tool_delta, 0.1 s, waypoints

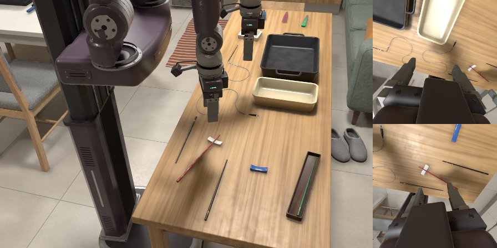R 31 641 844, -1 100 0, 12 0 -99, 61. L 170 604 1118, 0 100 0, -15 0 -99, 94. Base. Camera 808, -4 63 77, 100 6 0

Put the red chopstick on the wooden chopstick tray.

R481510538500501465467 L500500500 B501501500
